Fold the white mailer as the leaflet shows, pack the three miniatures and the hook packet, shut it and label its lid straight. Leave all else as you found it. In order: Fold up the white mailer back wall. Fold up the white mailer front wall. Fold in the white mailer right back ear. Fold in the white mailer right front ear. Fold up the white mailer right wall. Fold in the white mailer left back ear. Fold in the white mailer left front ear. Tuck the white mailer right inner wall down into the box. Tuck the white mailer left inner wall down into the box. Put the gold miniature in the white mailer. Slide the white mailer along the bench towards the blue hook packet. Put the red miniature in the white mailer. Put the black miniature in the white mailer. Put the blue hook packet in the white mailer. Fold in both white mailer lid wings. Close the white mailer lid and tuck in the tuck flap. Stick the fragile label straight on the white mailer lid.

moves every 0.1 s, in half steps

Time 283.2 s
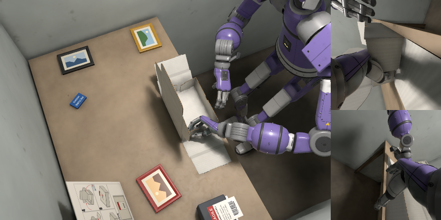C564 R561808422476595479520484403096t515487623i521605625m504607625r487607621e591787519 L531813379424560473533499406000t515463624i521451625m505450625r487451621e643762351

R505498524e510498520
R502498514e509500512
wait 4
Lt500470486m500502499r502505498
hold
hold
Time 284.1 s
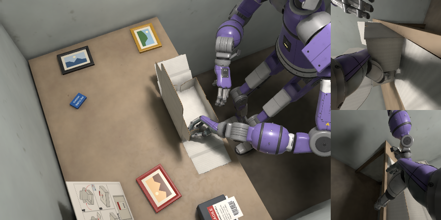C564 R561807425476595479520484403096t515487623i521605625m504607625r488607621e592787522 L531813379424560473533499406000t515463624i521451625m504450625r488452621e643762351

hold
hold
hold
hold
hold
hold
hold
hold
hold
hold
hold
hold
hold
hold
hold
hold
hold
hold
hold
hold
hold
hold
hold
hold
hold
hold
hold
hold
hold
Lt501470486m500503498r501505497
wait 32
R481500543496496495500
R463498587493492492500
R456496602492490491500e476440609 L502508501
R459498599491490488500e482434598 Lt502470486m500502499r500504498
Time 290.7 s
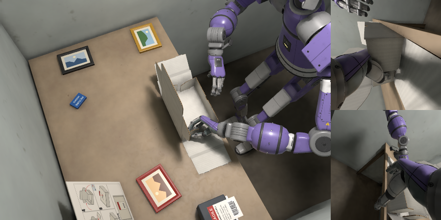C564 R557807437481595475523480405096t515487623i521605625m504607625r488607621e588779539 L531813379424560473533499405000t515463624i521451625m504450625r488452621e643762351

R457498598491492488500e486432589
R455498601490492487500e492432578
R452500601486488485500e496444559
R448500601484488485500e498462536
R447502598480488483500
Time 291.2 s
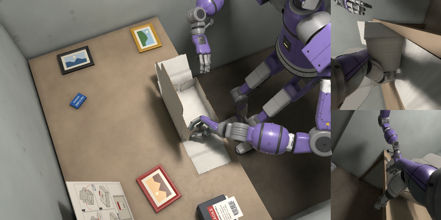C564 R544806467496592461529464411096t515487623i521605625m504607625r488607621e587763557 L531813379424560473533499405000t515463624i521451625m504450625r487451621e643762351

R447502595478486479500
R438502583478486479500
R425504564482488481500
R413504523488490483500
R406504480494492488500
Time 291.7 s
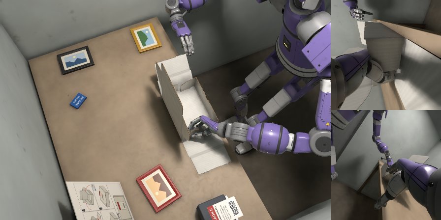C564 R525806485516582445530443424096t515487623i521605625m504607625r488607621e574765550 L531813379424560473533499406000t515463624i521451625m504450625r487451621e643762351

R406500455499494492500
R415492447502496494500
R440480443508498499500
R469470442513498502500
R490460443518498506500
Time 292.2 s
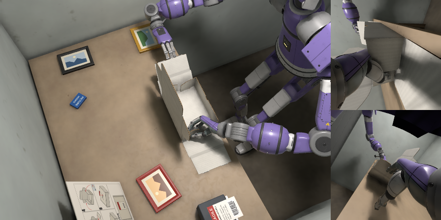C564 R507802474521582447530442424096t515487623i521605625m504607625r488607621e554764531 L531813379424560473533499406000t515463624i521451625m504450625r487451621e643762351

R503454445521500508500
R515452444523502509500e498486516
R523456442524500511500
R525460439526500512500
R524468441524500511500
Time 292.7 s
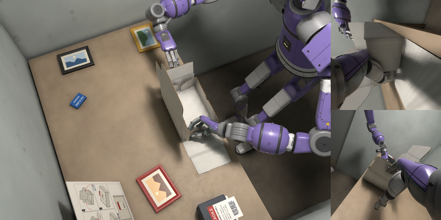C564 R510791459514593466535464414096t515487623i521605625m504606625r488607621e552760532 L531813379424560473533499405000t515463624i521451625m504450625r487451621e643762351

R515482464512500507500
R505494486
hold
hold
hold
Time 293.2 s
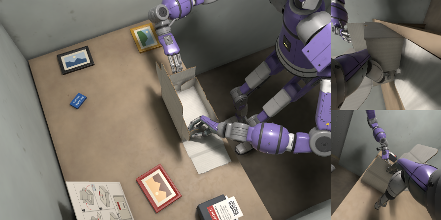C564 R512788453510596474536472411096t515487623i521605625m504606625r488607621e551760531 L531813379424560473533499405000t515463624i521451625m504450625r487451621e643762351

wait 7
Rm499500500
hold
hold
Rm500500501
hold
hold
hold
hold
Rm501500499
hold
hold
hold
hold
Rm500501500
hold
hold
hold
hold
hold
Rm500501499
Lt501470486r502505497
hold
Rm500501500
hold
hold
hold
hold
Rm499501500
Rm499501501
hold
hold
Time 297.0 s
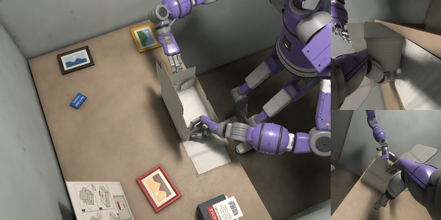C564 R512788453510596474536472411096t515487623i521605625m504607626r488607621e551760531 L531813379424560473533499405000t515463624i521451625m504450625r488451621e643762351

R511498476t500510502i500495501m500495500r500495500
R520498453t500516502i500490501m501489500r500489500
R521500448503500500500t500516501i500490500m501489499r500487500
R520504453504500501500t500511500i500493499m500490500r500488500
R519512454503500502500t500510500i500492499m500489500r500487500
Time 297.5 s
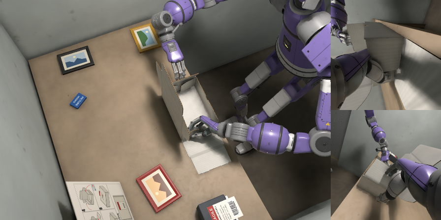C564 R516788444510596475536473411075t515504625i521593626m504594625r488594621e550762526 L531813379424560473533499405000t515463624i521451625m504450625r488451621e643762351

R519520452503498502500t500512500i500489500m500488500r500488500
R519528454504498501500t500505500i500489500m500488500r500489500
R517536460504500501500t500503500i500495500m500495500r500495500
R511542468503500502500t500502500i500496500m500495500r500496500
R509544474503500502500
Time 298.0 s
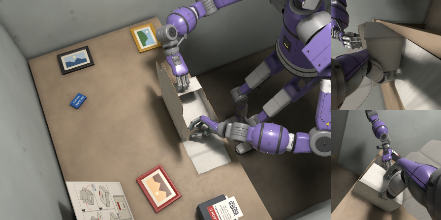C564 R521796432509597479537477410048t515514625i521578625m504578625r488578621e550765518 L531813379424560473533499406000t515463624i521451625m504450625r488451621e643762351

R506540482503500502500i500498500m500499500 Lr500504498
R507542488504498501500t500508499i500495499m500499500r500494500
R504538491504498501500t500512499
R503532492503498502500t501514499i500496500m500499500
R502532497503500502500t501514499
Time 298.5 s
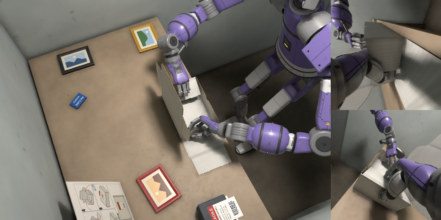C564 R521804430507598483538481410048t515511624i521573625m504575625r488572621e551767515 L531813379424560473533499406000t515463624i521451625m504450625r487452621e643762351

R501532498
R500530500503498500500t501514499i500498500m500499500
R500526500504498501500t501514499
R499522502t501514498i500497499
R500520503502498501500t500510499i500499500
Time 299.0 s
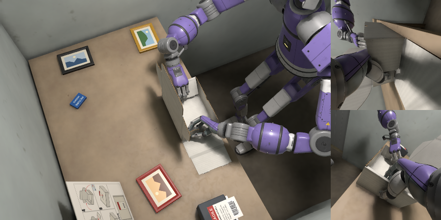C564 R521810431506599486539485409041t515517624i521571625m504574625r488571621e552768514 L531813379424559473533499406000t515463624i521451625m504450625r487451621e643762351

Rt500505500i500501500m500501500
Rt500501500i500503500
Rt500500501m500502500
Rt501500500i500502500
hold
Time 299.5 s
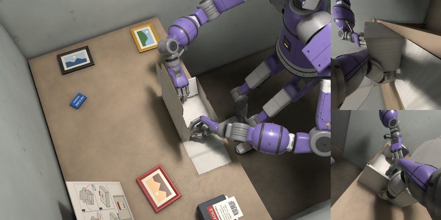C564 R521812431506599487540485409045t515515625i521574625m504576625r488571621e552768514 L531813378424560473533499406000t515463624i521451625m504450625r487451621e643762351

Rt500501500i500501501r500501500
Rt500504500i500497500r500499500
R499506502503500500500t501517497i500489498m500496499r500498500
R499512504504500501500t502524495i500485497m500494499r500497499
R498510506503500502500t502526494i499484496m500492498r500497499
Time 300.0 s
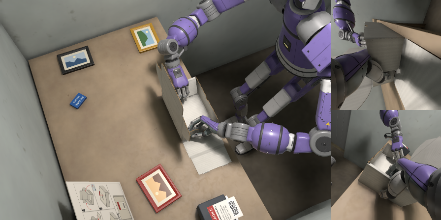C564 R521813432505599488540487409036t515520623i521569624m504572624r488570621e552768514 L531813379424559473533499406000t515463624i521451625m504450625r487452621e643762351

R499508504503500502500t502524494i499486497m500493499r500497500
R500508503503498500500t502523494i500489497m500493499
R498506503503498500500t502521494i500487496m500494499r500498500
R498508503504498501500t503522493i500484495m500494499r500497500
R498508506t502524493i499482495m500493499
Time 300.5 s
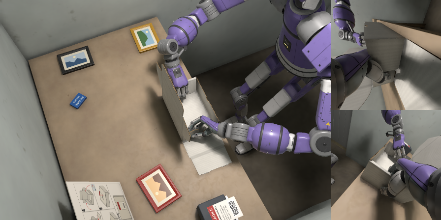C564 R520813433504600491541490409022t515528623i521565624m504565623r488567621e551768514 L531813378424559473533499406000t515463624i521451625m504450625r487452621e643762351

R497508508503500502500t502525492i499482495r500497500
R497510510506500502500t502526491i499481494m500493498r500497499
R496510509506498502500t503526490i499479492m501491496r500496499
R494512511506498502500
R495512514506500502500t503528489i500477491m501490496
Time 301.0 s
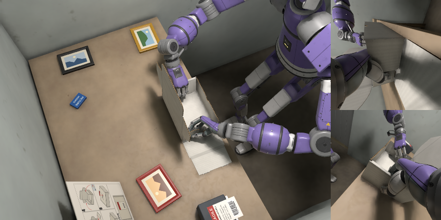C564 R520813434503600494542493409020t515530623i520565624m504565624r487564621e551767514 L531813378424559473533499406000t515463624i521451625m504450625r487452621e643762351

R494510515506500502500
R494510515t503529487i500476491r501496499
R494512515
Rt503529487i500476490m500490496r500496499
R494510511
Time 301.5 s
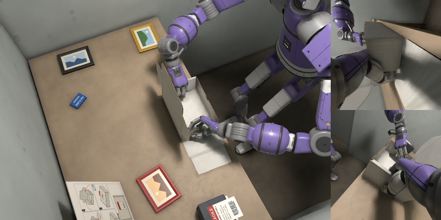C564 R520813435502600495542495410014t515534622i521562624m504562623r488562620e551767515 L531813379424559473533499406000t515463624i521451625m504450625r487451621e643762351

hold
Rt503528488i497479492m500491498r500498500
Ri497480492r500498500
Ri498479491m500492498
Rt504526488i502477490m501491497r500498500
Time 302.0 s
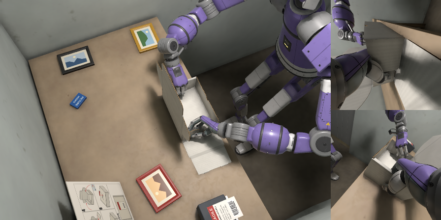C564 R520814436502600496542496409003t514539621i516557623m504557622r488558620e551767515 L531813379424559473533499406000t515463624i521451625m504450625r487451621e643762351

Rm501491497r500498500
hold
Rt503527487m500490496r500497499
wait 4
Rt502527487m501490494r501497499
hold
hold
Rt501514495i500488496m500495498r500499500
R498508503t500501500i500500501m499500500r499500500
Rt500499500i500501500m499501500r500501500
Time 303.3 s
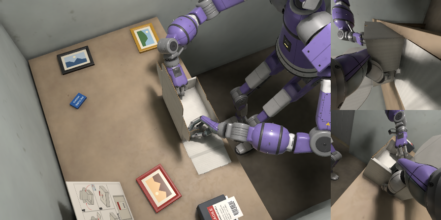C564 R519814436502600496542496409006t516537622i521558625m504557623r487557620e551767515 L531813379424559473533499406000t515463624i521451625m504450625r487451621e643762351

R499510502t500499499i499501499m500501500r500502500
Rt500498500i500501499m500502500r500503500
R498498499t500498500i500502500m500502500r500503500
R500464500502504501500t500492501i500508501m500508501r500508500
R501428498503506502500t500491502i500510501r500508501
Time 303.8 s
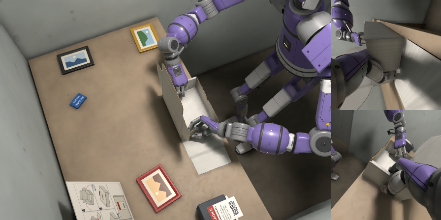C564 R519810436501600497540497409018t516531623i521564625m504564624r488564621e550766516 L531813379424559473533499405000t515463624i521451625m504450625r487451621e643762351

R501416498504508501500i500506501m500506502
R503418502504512501500m500503501r500503501
R506444512503524500500t500498501
R507470520500536500500r500501500e509492544
R507496520500534500500
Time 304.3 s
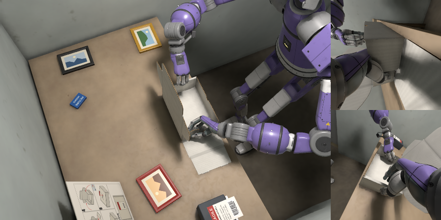C564 R521794438500600500523500403028t515525625i521568625m504568625r488568622e549762522 L531813379424559473533499405000t515463624i521451625m504450625r487451621e643762351

R505508516501528498500
R502516507501516498500
R502520501
R500522500
R500522500
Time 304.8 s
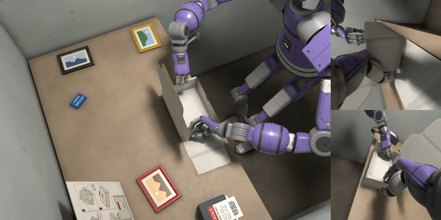C564 R522797440500600499510499400027t515525625i521568625m504566623r488569621e552763527 L531813379424559473533499405000t515463624i521451625m504450625r487451621e643762351

R499522502m500502502
hold
Rm499504505
Rm499505505
Rm499506506
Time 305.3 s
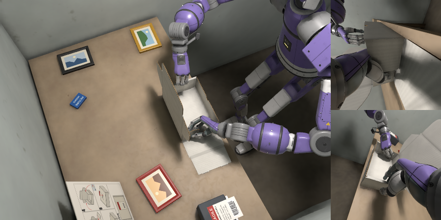C564 R522798439499600498510498401026t515525625i521568625m504565622r488569621e552764526 L531813379424559473533499405000t515463624i521451625m504450625r487451621e643762351

Rm499507506
Rm499508506
Rm499509506
R498520506m499510506
Rm499511506
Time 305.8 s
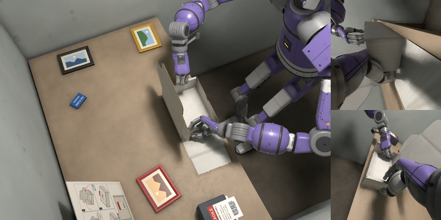C564 R522797440499600498510498401027t515525625i521568625m504565624r488569621e552763527 L531813379424559473533499405000t515463624i521451625m504450625r487451621e643762351

hold
Rm499512505
hold
Rm499513505
R499516504 L502506501500500500500
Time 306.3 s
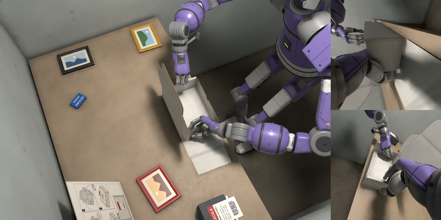C564 R522797440499600498510498401027t515525625i521568625m504566625r488569621e552763527 L531813379424559473533499405000t515463624i521451625m504450625r487451621e643762351

R498512506504500498500m499514505 L503504502502500497500
R498506506 L508502506501500498500
R499504504 L516500509500498500500r501502499
R507504508503498500500 L523500512
R516502509m500498499 L528502513499498502500
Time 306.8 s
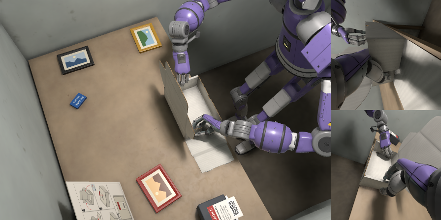C564 R523797441500600499511499401034t515525625i521568625m503579629r488569621e552763528 L535813381426562473534499406000t515463624i521451625m504450625r487451621e646763352

R522500511501496498500m501491497 L529502511499496502500
R525500513501496498500m501490497 L529502511500496500500
R526500515500496500500m500494498 L528502513500496500500
R526502515500496500500 L528502513
R522502514500496500500m500498499 L523502512500498500500
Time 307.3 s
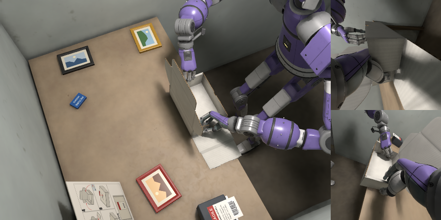C564 R529797445500600500514500401029t515525625i521568625m504570626r488569621e555763533 L543813384427562470537499407000t515463624i521451625m504450625r487451621e654765354

R517500510500496500500m500498499 L517502508
R511502506 L509502504
Rm500497499
Rm501497499
hold
R500500500t500499500i500501500m500498499r500501500
R498488496500494500500t500493500i500507500m500504499r500507500
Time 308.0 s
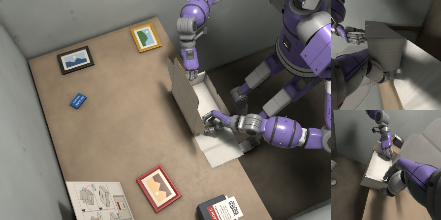C564 R531797446500600500516500401029t515525625i521568625m504569626r488569621e556762535 L545813385427562470537499407000t515463624i521451625m504450625r487451621e656765355

R497476490500486500500t500488500i500512500m500512499r500512500
R496484482500474500500t500484500i500516500m500517500r500514500
R493502475500464500500r500511500
R494518478501470498500r500507500
R498528486500486500500r500503500 Li496525486m500503499
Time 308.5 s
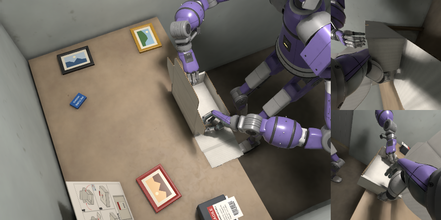C564 R530796441500600500538500408063t515508625i521586626m504586625r488586622e550762526 L545813385427562470537499407000t515463624i521451625m504450625r487451621e656765355

R500532493500496500500 Lt502469485
R501534496
R501534496500502503500
R505534496499502504500
R508530496498502506500
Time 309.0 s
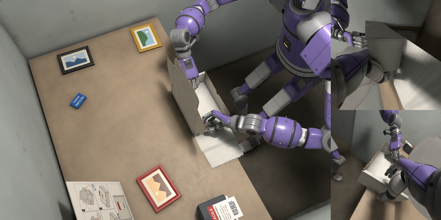C564 R530805440499600500539500408064t515507625i521586625m504586625r488587622e553765525 L545813385427562470537499407000t515463624i522451625m504450625r487451621e656765355

R510528497496502509500
R512528497497502510500
R512528497497502510500
R512528497497500510500
R511528498496500509500
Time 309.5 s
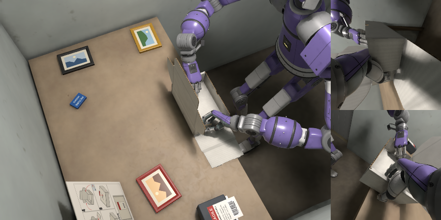C564 R533812439491600497538501407064t515507625i521586625m504586625r488587622e557768527 L545813385427562470537499407000t515463624i522451625m504450625r487451621e656765355

R507524498
R503520500500500503500
R501520498
R501522498
R500524503t500500499
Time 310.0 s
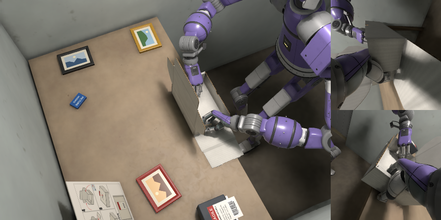C564 R534816438487599495538500408064t515507625i521585625m504586625r488587622e559769528 L545813385427562470537499407000t515463624i522451625m504450625r487451621e656765355

R500522503502502501500
Ri501502500
hold
R500522503506500502500 Lt502473488i497521489m500503498r500502499
R500520503i501503501 Lt502476490i498512495m500501499
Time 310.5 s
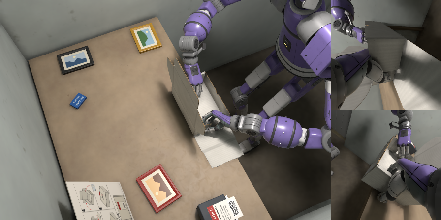C564 R534816438487599493538498407064t515507624i521585625m504586625r488587622e560770528 L545813385427562470537499407000t515463624i521451625m504450625r487450621e656765355

Lt500493498i500494501m500495501r500495502
Lt500523503i502465503m499474504r497479505
Rt500501501i501504501 Lt498544500i501451500m499454502r498461504
L498500499t498544499i500457499m500455499r499453498
Lt501528496r501466496
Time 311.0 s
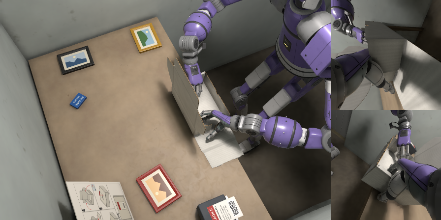C564 R534816438487599493538498407064t515507625i521585625m504586625r488587622e560770529 L545813385428562470537499407087t513504625i522404627m503401628r485404624e656765355

Ri501505501 Lt502513497i499486496m501488497r503483496
Lm500495499r502494498
Lm500497499
L498500499
Ri501506500 L503484500500498500500
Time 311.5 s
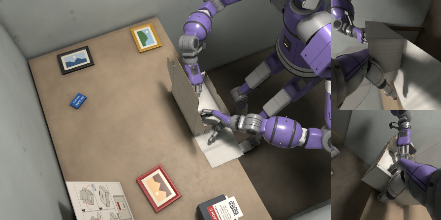C564 R534816438488599492538498408063t515507625i521585626m504586625r488587622e560770529 L545812385427562470537499407096t515513623i521394624m504393625r487394622e656765355

L504464501502498497500
L508442499509496484500
Ri501506500 L512426497518494469500
Ri501507500 L523430489524490461500
Ri501507499 L534440478527488457500
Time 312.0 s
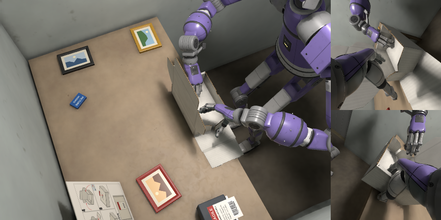C564 R534816438487599493538498407063t515508625i521585626m504586625r488587622e560770529 L551797384446581476543502410096t515513623i521394624m504393625r487394621e654759349

L553460459529488457500
L569480444530488460500
Rt499500499 L576498434527488463500
L574512433527490467500
L569532437525494476500
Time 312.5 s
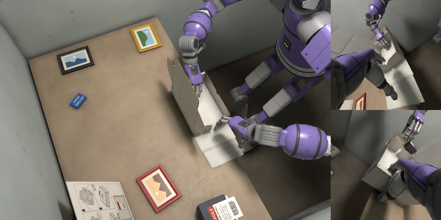C564 R534816438487599493538498407063t514508624i521586625m504586625r488587622e560770529 L571795369478597495554508416096t515513623i521394624m504393625r487394621e663740341

Ri501507501 L563552439522498487500
L563562449522494497500
L562562464522486507500
Rt501500500 L553552482524478515500
L542542501522472521500
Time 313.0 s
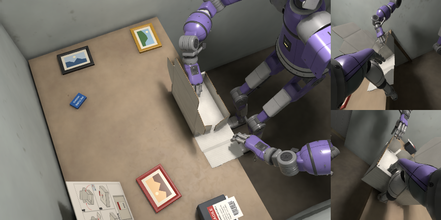C564 R534816438487599493538498407064t515507624i521585625m504586625r488587622e560770529 L587809361472595514562529427096t515513623i521394624m504393625r487394621e674734343

Rt501500501i501508500 L536534512519468524500
L540534517523466527500e581566575
L544534515524464528500e588598613
Ri501508500 L545536516524462528500e578606640
L541536518521464528500e553600649
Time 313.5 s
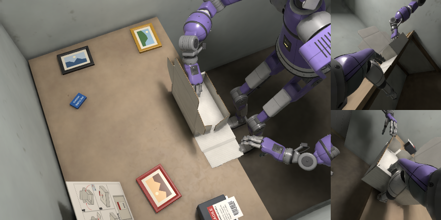C564 R534816438487599493538498407064t515507625i521586625m504586625r488587622e560770529 L597818365443580519570559460096t515513623i521394624m504393625r487394621e694753367

L537536520521464528500e525590651
L531540518520464530500e499582649
L520542517519462532500e472578639
Ri501509500 L502544514512462531500e448570621
L484546511503460532500e428564601
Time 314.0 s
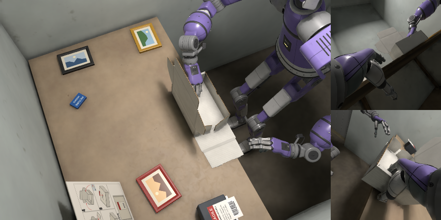C564 R534816438487599493538498407064t515507625i521586626m504586625r488587622e560770529 L602828369418556504556582494096t515513623i521394624m504393625r487394621e692775405

L473548510501460533500e411560583
L468548509501460533500e403552557
L463544503499464529500
L458536496498472523500
L456524489499482514500e424522498
